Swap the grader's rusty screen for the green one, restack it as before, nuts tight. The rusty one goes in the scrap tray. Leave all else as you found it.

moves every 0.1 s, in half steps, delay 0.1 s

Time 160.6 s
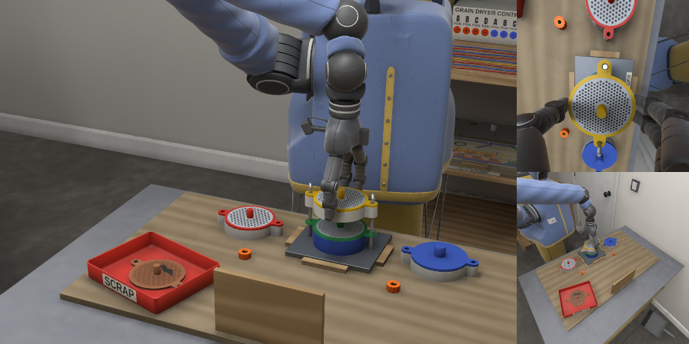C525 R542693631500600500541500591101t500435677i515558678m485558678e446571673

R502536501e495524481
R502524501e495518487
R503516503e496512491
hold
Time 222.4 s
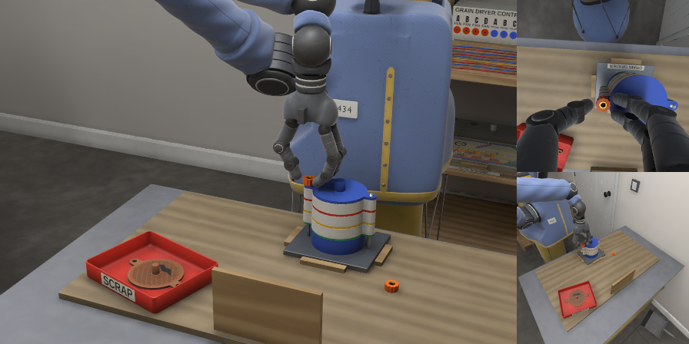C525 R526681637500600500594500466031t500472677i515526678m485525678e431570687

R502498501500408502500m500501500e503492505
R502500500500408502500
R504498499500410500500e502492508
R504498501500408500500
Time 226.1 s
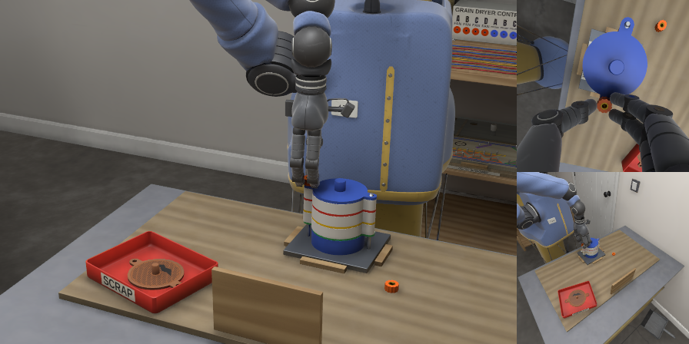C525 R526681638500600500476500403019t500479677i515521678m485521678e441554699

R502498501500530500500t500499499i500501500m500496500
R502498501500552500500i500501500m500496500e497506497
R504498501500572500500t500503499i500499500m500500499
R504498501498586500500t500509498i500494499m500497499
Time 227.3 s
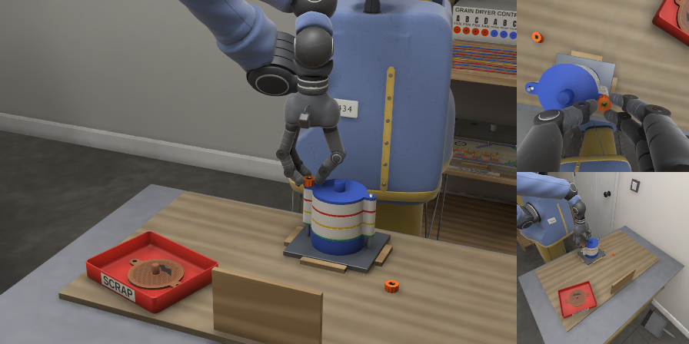C525 R527682638500600500412500548013t500481676i515519678m485512676e437560694

R498498499500596500500e488512495
R498498499498598500500
R496498501498596500500e490512494
R496498501500594500500
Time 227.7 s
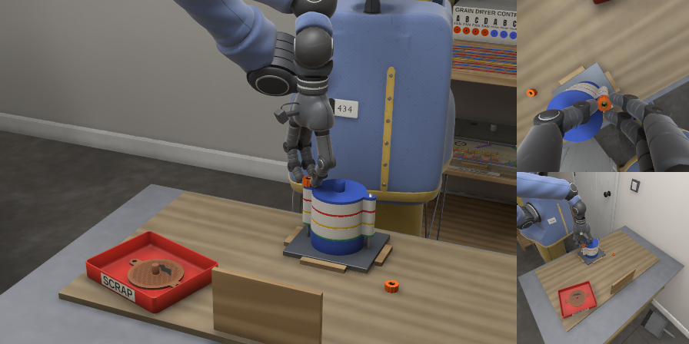C525 R527682637500600500466500594013t500481676i515519678m485512676e435563692

R497498503500594500500e490512494
R495498503500594500500
R495498505500596500500e490512494
R497498505500594500500
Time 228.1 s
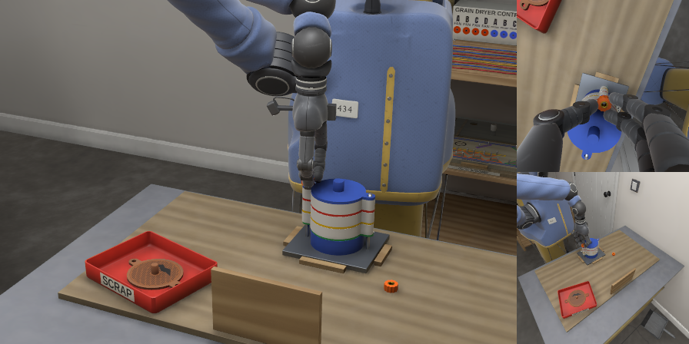C525 R526682637500600500537500593013t500481676i515519678m485512676e433565691

R498496507500596500500e492512494
R498496507502596500500
R500498508502594500500e492512494
R502498508500594500500e495508495
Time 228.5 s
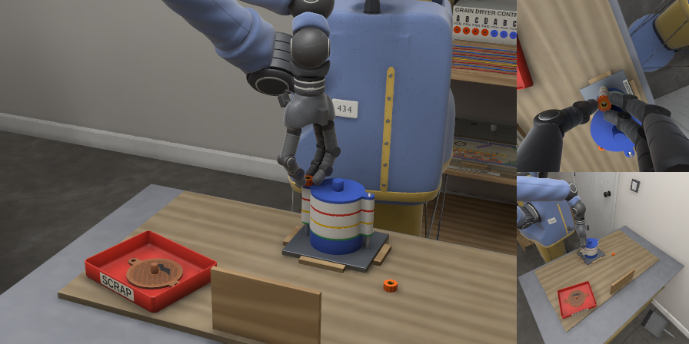C525 R525682637500600500590500544013t500481676i515519678m485512676e432568690

R502496508500596500500e495510495
R504496507500594500500e492514494
R504498507500596500500e492514492
R506496507500594500500e492512492
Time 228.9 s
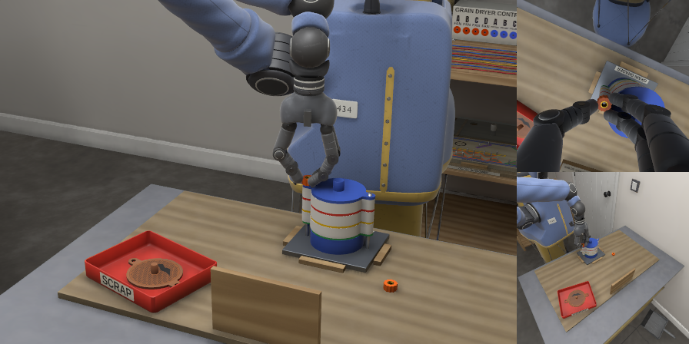C525 R525682638500600500598500482012t500481676i515519678m485512676e431569689

R507496502500594500500e492512492
R506498501500596498500
R507496502498598499500e490512494
R507496502498596500500i500490497
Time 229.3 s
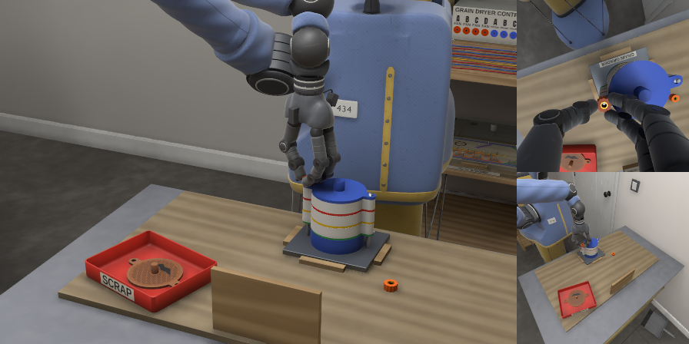C525 R525682638500600500554500416013t500481676i515518677m485513676e430572687

R506498501500590500500e497508495
R506496501500560500500
hold
hold
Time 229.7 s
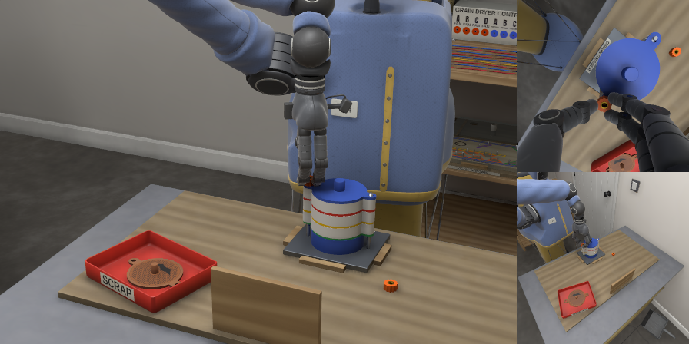C525 R525682639500600500512500401013t500481676i515518678m485514677e430572686

hold
Rt500508497i500494498m500496499
R506496501500496500500t500501500i500499500m500499500
R504496501500492500500t500499500i500501500m500501500
R504496501500488500500t500498500i500503500m500503500
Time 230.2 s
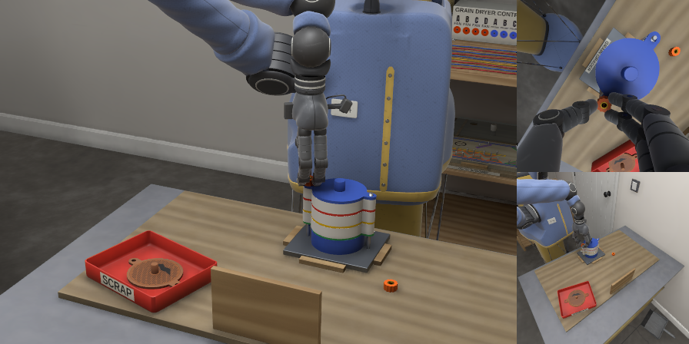C525 R525682638500600500515500401015t500479677i515519678m485514677e430572686

R504494501500478500500t500497500i500504500m500504500
R504490501500462500500t500494500i500507500m500510501
R504492501500438500500m500512501e500494508
R502496501500418502500m500510501e502492508
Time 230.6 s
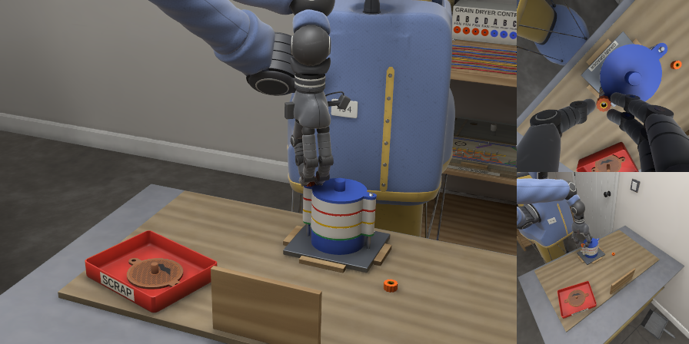C525 R526681638500600500543500410027t500474677i515525678m485522678e430571687

R500498500500410502500i500501500m500504500
R500498500500408500500e500494508
R500498500500408500500m500499500
R502496500500408500500
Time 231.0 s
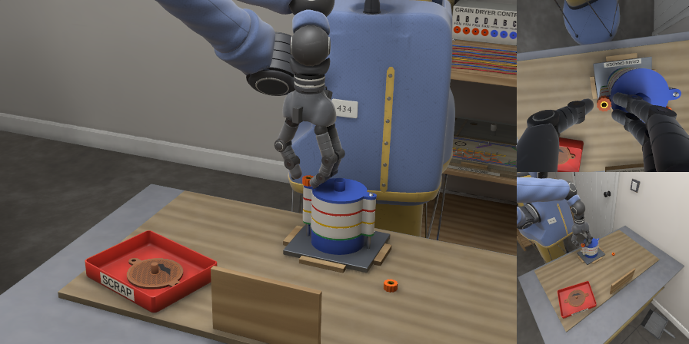C525 R525681638500600500591500458031t500473677i515526678m485526678e431569689

R502498500500408502500e503494505
R502498500500408502500
R504496501500408502500e503492505
R504498499500408500500e502490508
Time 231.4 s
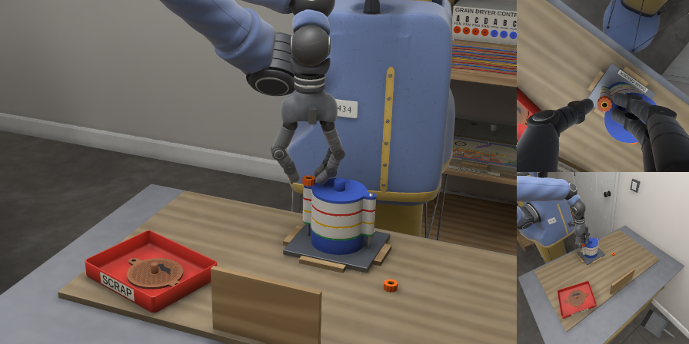C525 R525681638500600501598500519031t500472677i515526678m485526678e432568689

R504498499500406500500
R502498501500410500500e501494506
R504498501500410500500
R504496501499406502500e504492507
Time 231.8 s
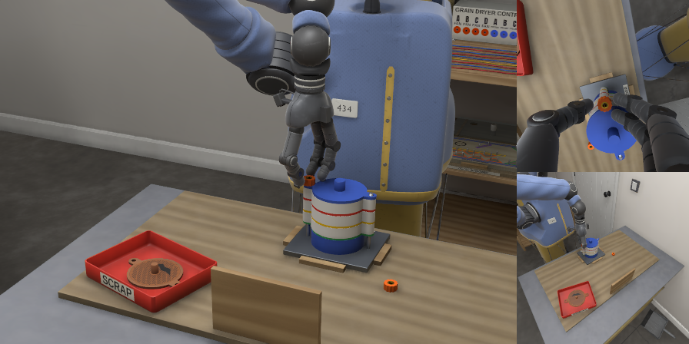C525 R526681637500600501555499583031t500472677i515526678m485526678e433565691

R504498501499406502500
R504498501500404502500e504492507
R504498501500404500500
R505496503500406500500e502490510
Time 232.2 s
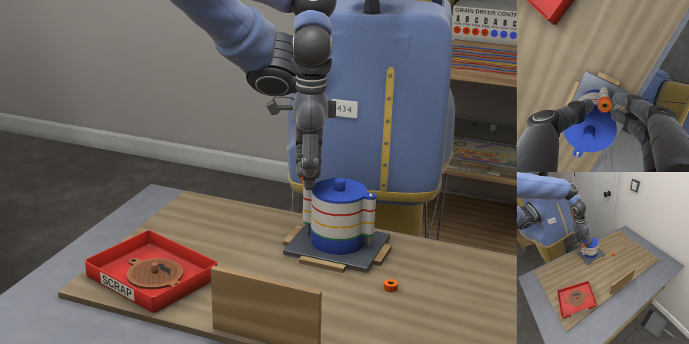C525 R526681637500600500495500600031t500472677i515526678m485526678e435564692

R503498503500404502500
R503498503500404502500e506490507
R504500501500422500500
R502502501500452500500
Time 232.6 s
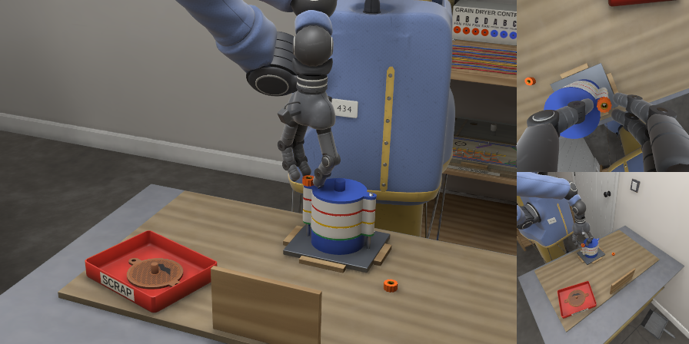C525 R526681637500600500426500568031t500472677i515526678m485526678e437561694

R500502502500478500500
hold
hold
R503498503t500506499i500495500m500496500
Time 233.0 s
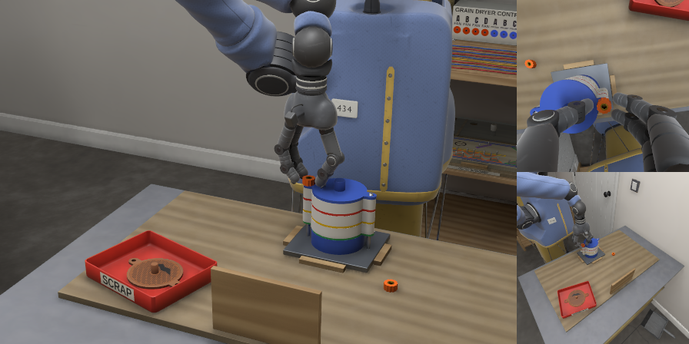C525 R526681637500600500420500560031t500473677i515526678m485526678e437561693

R505498505500502500500t500512499i500488500m500489500
Rt500508498i500495499m500495499
Rt500502500i500498500m500498500
R500498502500502500500t500498500m500496500
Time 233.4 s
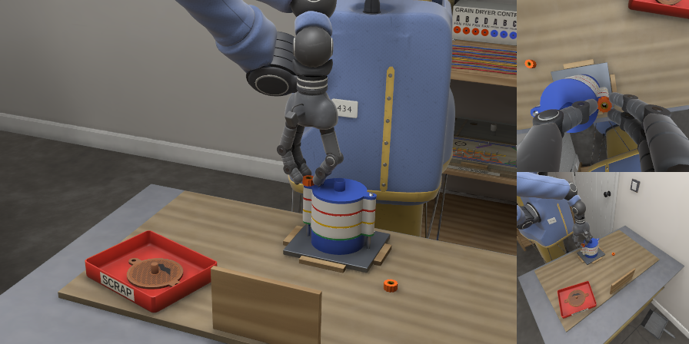C525 R527681638500600500421500561018t500480676i515520678m485519678e437561693

Rt500509497i500491498m500493498
R502498501500504500500t500521491i500483494m500485494
R502498501500506500500t500523490i500483493m500485493
R502496501500512500500t500519492i500486495m500487495e500498502
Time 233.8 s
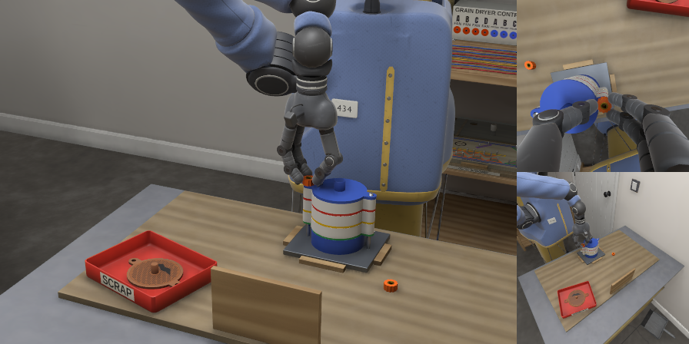C525 R526682638500600500422500563014t500481676i515518678m485517677e436561693

R502496501500522500500t500519492
R502496501498536500500i500486495
R500496502500550500500
R500496502500564500500e493510496
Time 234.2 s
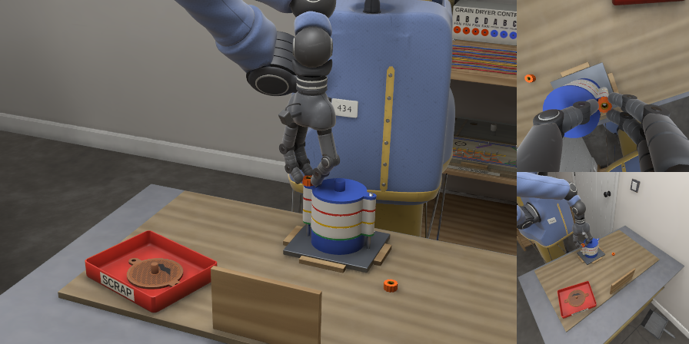C525 R526682638500600500437500578014t500481676i515518678m485517677e436561693

R500496502500574500500t500520491i500485494m500486495
R500496502500578500500t500523490i500483493m500484494e493510496
R500496502500580500500t500525488i500480492m500482493
R500496502500582500500t500527487i500479491m500481492e492510494
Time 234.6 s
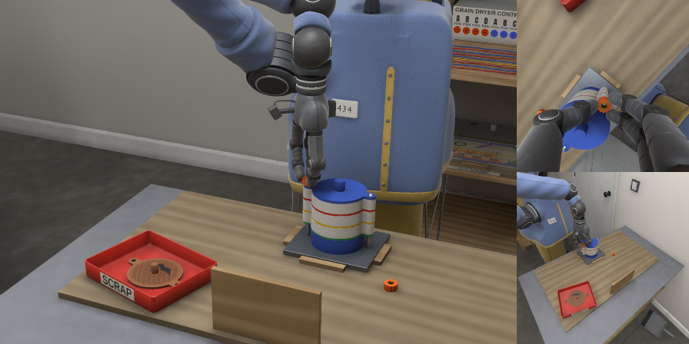C525 R526682637500600500496500600013t500481676i515517678m485516677e435564692

R501496504500574500500
R501496504500546500500
R501496504500516500500
R503496503
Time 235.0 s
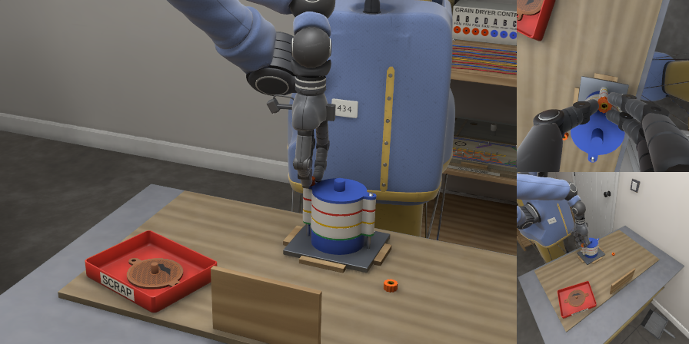C525 R526682637500600500532500595013t500482676i515517677m485516677e434565691

hold
R503496503500502500500
R503496503500516500500
R501496504500534500500e498504499
R501496504500560500500
